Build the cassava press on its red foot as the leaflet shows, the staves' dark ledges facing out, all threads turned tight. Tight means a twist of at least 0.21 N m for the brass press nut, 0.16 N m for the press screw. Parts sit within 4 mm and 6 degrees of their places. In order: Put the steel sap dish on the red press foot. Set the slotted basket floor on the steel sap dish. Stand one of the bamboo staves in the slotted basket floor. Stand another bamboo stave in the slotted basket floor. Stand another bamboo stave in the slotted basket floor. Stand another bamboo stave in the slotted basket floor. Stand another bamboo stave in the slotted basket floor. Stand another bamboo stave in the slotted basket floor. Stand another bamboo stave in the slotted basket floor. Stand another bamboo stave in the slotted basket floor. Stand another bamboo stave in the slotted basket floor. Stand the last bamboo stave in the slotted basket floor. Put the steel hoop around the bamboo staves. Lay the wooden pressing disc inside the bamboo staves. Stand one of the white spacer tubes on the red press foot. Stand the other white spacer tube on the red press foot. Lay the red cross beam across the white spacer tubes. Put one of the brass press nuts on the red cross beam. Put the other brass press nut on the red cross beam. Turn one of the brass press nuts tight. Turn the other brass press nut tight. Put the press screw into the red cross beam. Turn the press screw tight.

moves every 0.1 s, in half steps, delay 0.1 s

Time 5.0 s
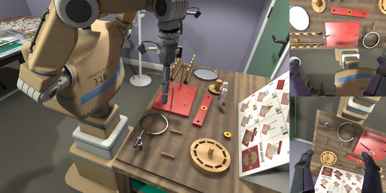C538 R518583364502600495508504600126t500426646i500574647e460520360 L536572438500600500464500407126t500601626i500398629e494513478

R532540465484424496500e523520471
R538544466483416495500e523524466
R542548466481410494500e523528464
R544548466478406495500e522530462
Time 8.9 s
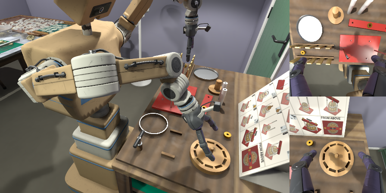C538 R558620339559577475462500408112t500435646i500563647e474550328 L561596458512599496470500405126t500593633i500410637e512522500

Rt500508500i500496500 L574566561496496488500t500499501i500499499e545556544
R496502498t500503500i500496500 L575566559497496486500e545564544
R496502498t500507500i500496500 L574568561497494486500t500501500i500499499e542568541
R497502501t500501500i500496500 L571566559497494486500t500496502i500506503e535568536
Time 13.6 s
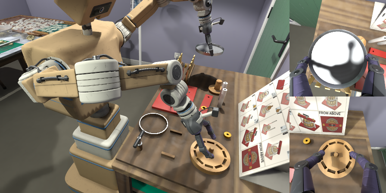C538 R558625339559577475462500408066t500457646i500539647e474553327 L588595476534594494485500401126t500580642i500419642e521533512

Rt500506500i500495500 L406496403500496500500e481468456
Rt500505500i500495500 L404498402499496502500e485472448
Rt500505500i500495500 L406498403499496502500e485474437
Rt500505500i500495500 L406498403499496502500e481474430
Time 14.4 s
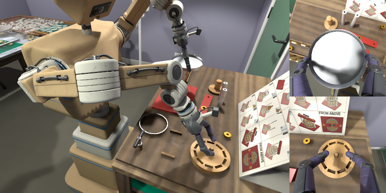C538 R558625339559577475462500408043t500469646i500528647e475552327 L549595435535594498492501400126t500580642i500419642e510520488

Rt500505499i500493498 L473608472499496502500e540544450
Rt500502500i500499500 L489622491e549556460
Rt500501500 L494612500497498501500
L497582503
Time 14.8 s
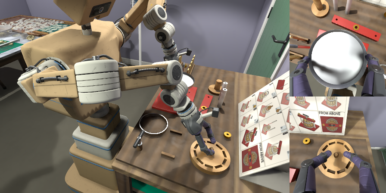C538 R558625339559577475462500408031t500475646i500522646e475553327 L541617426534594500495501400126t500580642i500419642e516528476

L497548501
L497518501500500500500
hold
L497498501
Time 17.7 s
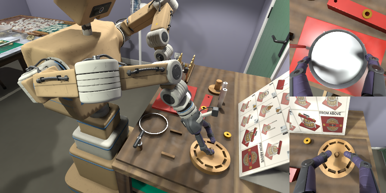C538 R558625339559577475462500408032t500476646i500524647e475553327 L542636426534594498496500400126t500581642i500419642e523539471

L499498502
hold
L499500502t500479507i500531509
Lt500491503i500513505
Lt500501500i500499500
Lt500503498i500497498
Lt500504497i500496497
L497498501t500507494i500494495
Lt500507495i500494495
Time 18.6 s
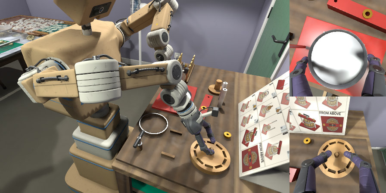C538 R558625339559577475462500408032t500476646i500524647e475553328 L542636426534594499496500400126t500584640i500416640e523539471

Lt500504497i500497498
Lt500500501i500500501
R500508500 L497484501t500497503i500502502
R504522502 L499464502t500495504i500506504
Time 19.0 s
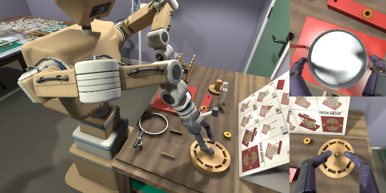C538 R558625339559577475462500408032t500476646i500524647e475553327 L542636426534594499496500400126t500590636i500411636e523539470

R503526503 L499430502t500499501i500503502
R499520502t500503500i500497500 L499394502t500492504i500514507e464444530
R497512501t500505500i500494500 L497372503t500493505i500505504e452436532
Rt500505500 L497368501t500498501i500502501e449444529
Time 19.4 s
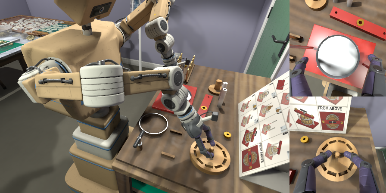C538 R559631339559577475462500408031t500476646i500524647e476556328 L542622426535594498496500400126t500586639i500416640e518530475

R497498501t500505500i500494500 L500374506501494503500t500492504i500512505e450454521
R497496501t500505500i500494500 L500378515500488504500t500496502i500505503e450460512
Rt500505500i500494500 L503392529500480506500t500491504i500508504e444460505
Rt500505500i500494500 L508404544501468509500t500492502i500508501e442466498
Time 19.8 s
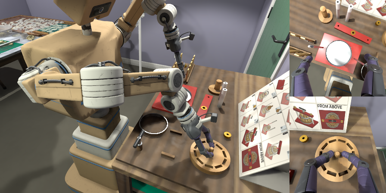C538 R559631339559577475462500408018t500482646i500517647e476556328 L542594428533594499500499400126t500577644i500426645e507519481

Rt500502499i500497499 L512416561499456513500t500492502i500507501e447474491
Rt500512495i500483492 L513432574498446514500t500494500i500507500e457482489
Rt500521489i500470483 L513448583496440516500t500492500i500505500e470488488
Rt500526486i500464477 L515460589493434517500t500496500e482494492
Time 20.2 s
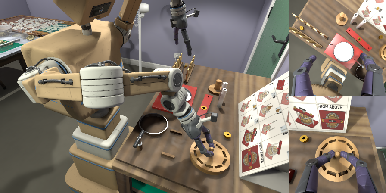C538 R559631339559577475462500408012t500485646i500513647e476556328 L544576441523597507531499405118t500568646i500434647e495512482

R497484501 L515476590491434516500t500492500i500505500e506502502
R497468501501498498500i500464478 L510492569494452510500t500499500i500504500e520506510
R498470504 L503502534498478504500t500499500i500504500e516506502
R497484503 Lt500499500i500503500
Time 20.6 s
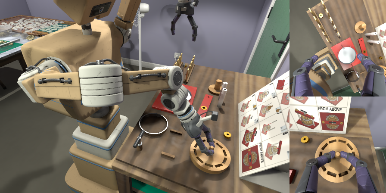C538 R559628339560576476462500407009t500487645i500512646e475555327 L547570458509599507569499427104t500560646i500439647e494511485

L496500500
Li500502500
Lt500492501i500515501
Lt500499500i500502500
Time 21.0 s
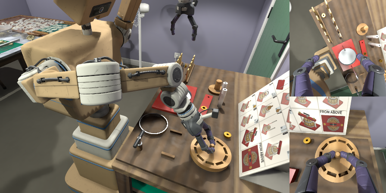C538 R559627339560576476463500407009t500487645i500512646e475554327 L547570459509599508571499429101t500559646i500442647e495512485

Li500498500
L497500503t500503499
hold
hold
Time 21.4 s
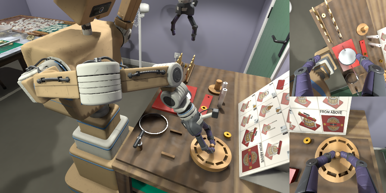C538 R559627340560576476463500407009t500487645i500512646e475554327 L547571459509599508571499429097t500558647i500444647e495512485

hold
R502490520500496500500 L497502503500498500500t500493500i500507500
R511484546500490500500 L497506507499494502500t500487500i500511500
R521476580500482500500 L499512513497492501500t500487500i500511500e510504513
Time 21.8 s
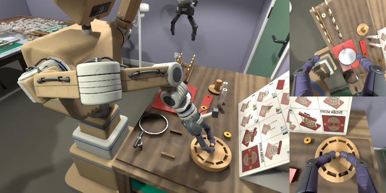C538 R559627341560576477464500407009t500487645i500512646e475554328 L547571459509599508571499430097t500557646i500444647e495512486

R526470604500476500500 L502514516497490501500t500492500i500511500e509504519
R527466617500472500500 L501516520497488503500i500504500e513504521
R523464618500472500500 L499516519497488503500t500498500i500509500e514504523
R511464619500472500500 L499516517497488501500t500495500i500505500
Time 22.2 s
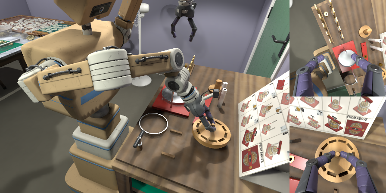C538 R564622359563577485477500403009t500487645i500512646e480551339 L547574462507600507575499434073t500545646i500455647e497512491

R500462621501470498500 L499516517497488501500t500493500i500510500
R483464616501468498500 L499516517497488503500t500490500i500505500
R465464611500470500500 L500516515497488503500t500491500i500505500
R448464604500472500500 L498516514497488501500t500495500i500505500
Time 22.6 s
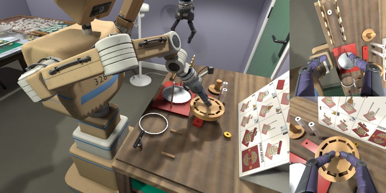C538 R565614389564577502503500400009t500487645i500512646e482548352 L548579466504600505582500443057t500538646i500464647e499513497

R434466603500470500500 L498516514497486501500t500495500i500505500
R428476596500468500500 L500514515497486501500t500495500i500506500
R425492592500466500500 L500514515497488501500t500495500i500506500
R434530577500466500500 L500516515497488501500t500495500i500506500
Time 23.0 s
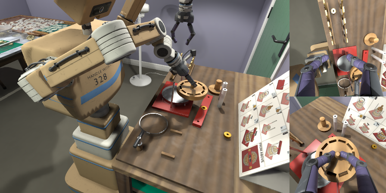C538 R552608412562577516525499403009t500487645i500512646e479542357 L549583470502600503587500451045t500530646i500469647e502516503

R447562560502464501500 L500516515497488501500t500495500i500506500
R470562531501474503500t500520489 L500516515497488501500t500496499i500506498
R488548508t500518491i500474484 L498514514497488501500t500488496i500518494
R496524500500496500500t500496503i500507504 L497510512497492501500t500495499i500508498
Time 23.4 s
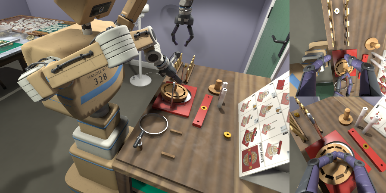C538 R542618426557577530547499412000t500493643i500503642e482547357 L549587474501600501591500459032t500524646i500476647e505518508

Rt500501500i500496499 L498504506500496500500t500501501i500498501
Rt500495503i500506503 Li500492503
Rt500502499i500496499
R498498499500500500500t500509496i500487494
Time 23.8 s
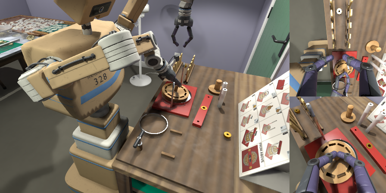C538 R541621427556577531549499413000t500491644i500505644e483549357 L549589475500600500593500463025t500521646i500480646e506519511

Rt500517491i500479488
R496498498t500515492
Ri500480489
Rt500514493
Rt500513494i500481490
Rt500507497i500490495
R496496498t500497501i500504501
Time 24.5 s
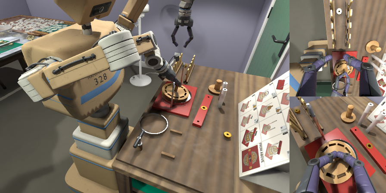C538 R541621427556577531549499413000t500492644i500503644e483549357 L549589475500600500593500463029t500523646i500478646e506519511

Rt500492502i500512503
Rt500492502i500512503
Rt500494501i500511502
Ri500505501
hold
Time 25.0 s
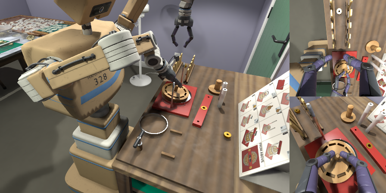C538 R541621426556577531549499413013t500484646i500514646e483549357 L549588475500600500593500463029t500523646i500478646e506519511

Rt500497500i500503500
R498496499
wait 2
R496496498t500497500i500503500
hold
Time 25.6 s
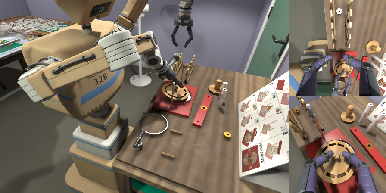C538 R541620427556577531549499413021t500481646i500519647e483549357 L549588475500600500593500463029t500523646i500478646e506519511

R498494499
hold
Rt500497500i500503500
hold
R497496497501500503500
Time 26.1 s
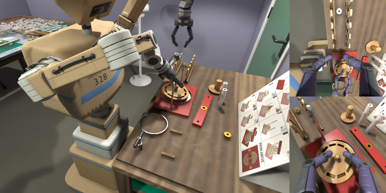C538 R541620427556577531549499413026t500478646i500521647e482548357 L549588475500600500593500463029t500523646i500478646e506519511

R495496496503502508500
R493498495505504513500
R493498495507504514500
R493498495506502511500
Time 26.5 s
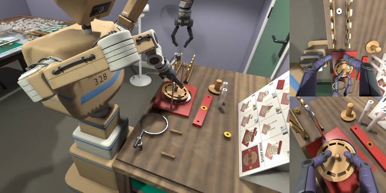C538 R541620426552579531547504412032t500476646i500524647e482549356 L549588475500600500593500463029t500523646i500478646e506519511

R494498498504500506500
R496498498501500503500
hold
hold
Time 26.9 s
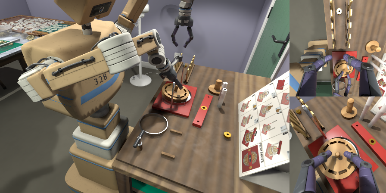C538 R540620426548581533546509412032t500476646i500524647e483549355 L549588475500600500593500463029t500523646i500478646e506519511

hold
hold
R497498497
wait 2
R498504499
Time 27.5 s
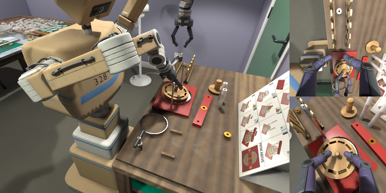C538 R540620425548581533546509412032t500476646i500524647e483549355 L549588475500600500593500463029t500523646i500478646e506519511

R497512501502500501500
R497516501501500503500
R497514501501500503500
R497508501
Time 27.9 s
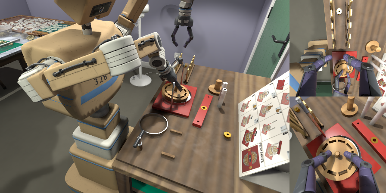C538 R540623426547582534546510412032t500476646i500524647e483551355 L549589475500600500593500463029t500523646i500478646e506519511

hold
hold
Rt500505500i500495500
hold
Rt500505500i500495500
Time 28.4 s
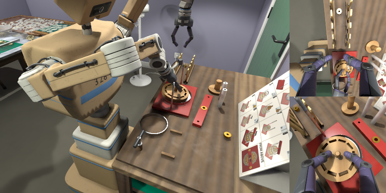C538 R540624426547582534546511412030t500476646i500523647e484552355 L549588475500600500593500463029t500523646i500478646e506519511

Rt500505500i500495500
Rt500505500i500495500
Rt500505500i500495500
Rt500505500i500495500
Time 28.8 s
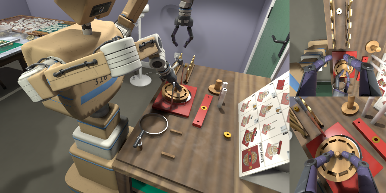C538 R540624426547582534546511412017t500483646i500517647e484552355 L549588475500600500593500463029t500523646i500478646e506519511

Rt500501500i500495500
R496498498t500506498i500492497
Rt500515493i500478489
Rt500525487i500467480
Rt500526486i500465478
R496496498t500526486i500464478
R496494498
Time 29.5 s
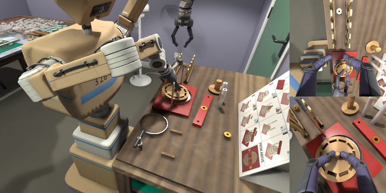C538 R540625426547582534546511412009t500487646i500513646e484552355 L549589475500600500593500463029t500523646i500478646e506519511

R496490498500500496500
R496484498495500487500
R498482499491498479500
R500486500492498482500
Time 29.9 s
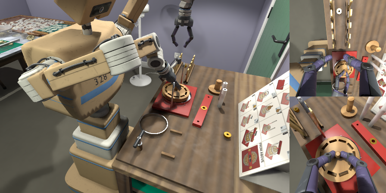C538 R540623426552579532547505412009t500487646i500513646e483551355 L549588475500600500593500463029t500523646i500478646e505519511

R500492500
R500494500499500497500
hold
hold
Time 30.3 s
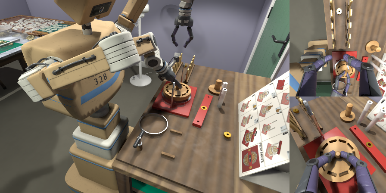C538 R541621426556577530547500412009t500487646i500513646e483549357 L549589475500600500593500463029t500523646i500478646e506519511

hold
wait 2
R496496498500498500500
R496496498502496501500
R496500498
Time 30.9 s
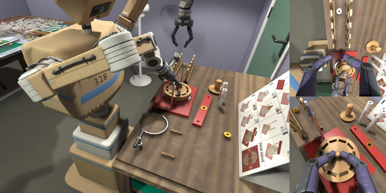C538 R541621426556577531548500412009t500487646i500513646e483549357 L549588475500600500593500463029t500523646i500478646e506519511

R498504499
R498506499
R496506498
R496506498
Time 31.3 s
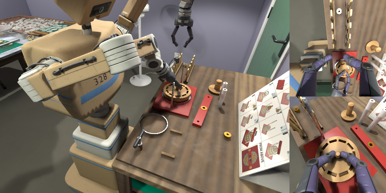C538 R541623426556577532549501413009t500487646i500513646e483550356 L549589475500600500593500463029t500523646i500478646e506519511

R496506498
R496506498
R496506498
R498506499
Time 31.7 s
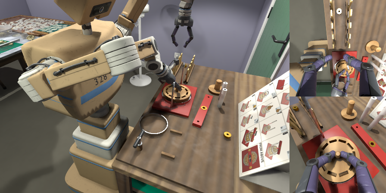C538 R541625426556577532549501413009t500487646i500513646e484552356 L549588475500600500593500463029t500523646i500478646e506519511

R498506499
R496502498
hold
hold
R498498499t500519491i500471485
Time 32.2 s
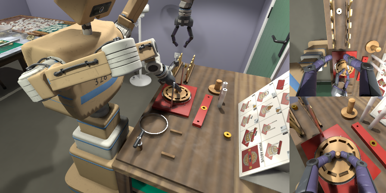C538 R541627426556577532549501413010t500487646i500513646e484553356 L549588475500600500593500463029t500523646i500478646e506519511

Rt500507497i500489496
Rt500499500i500501500
Rt500497500i500503500
Rt500495500i500505500
Rt500492500i500507500
hold
Rt500496500i500504500
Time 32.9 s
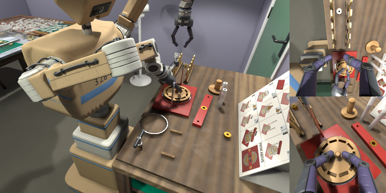C538 R541627426556577532549501413023t500480646i500519647e484553356 L549589475500600500593500463029t500523646i500478646e506519511

R496494498t500497500i500503500
R496480498
R496460498t500497500i500504500
R496424498496506505500
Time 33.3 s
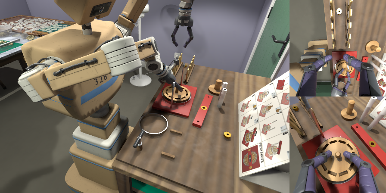C538 R541624426556577532549501413030t500476646i500523647e484552356 L549589475500600500593500463029t500523646i500478646e506519511

R496394494493512512500t500496500i500504500
R488382482493518517500t500497500
R478386463492522518500t500497500i500503500
R466402436492522520500t500498500
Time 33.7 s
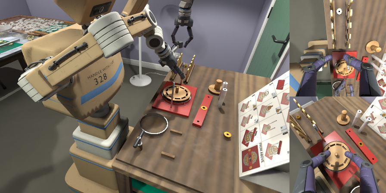C538 R540602423551583523540501408038t500472646i500527647e478539360 L549589475500600500593500463029t500523646i500478646e506519511

R455426415492522520500t500497500i500503500
R450456400493522521500t500498500e456456465
R447478392494520519500t500497500i500503500e454462449
R442490388494518519500e453470440
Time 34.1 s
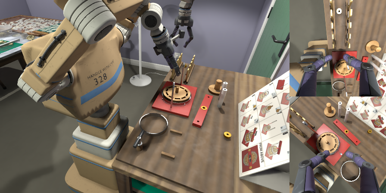C538 R530589404541590511525501403043t500470646i500529647e468527355 L549589475500600500593500463029t500523646i500478646e506519510

R441496385494518519500t500497500i500503500e452476437
R443498386497518518500e457486437
R443498386497518518500t500498500i500503500e454492438
R443498386497516518500e450492447
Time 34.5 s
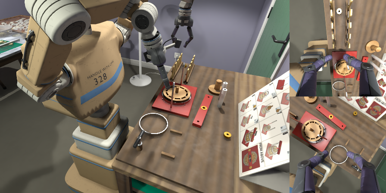C538 R518588379531595504511501401049t500467646i500532647e457522340 L549588475500600500593500463029t500523646i500478646e506519511

R443498386499516519500t500497500i500503500e445490456
R442498388499518519500t500498500e450494460
R441500385499518519500t500497500i500503500e455500462
R441500385499516519500e455496473
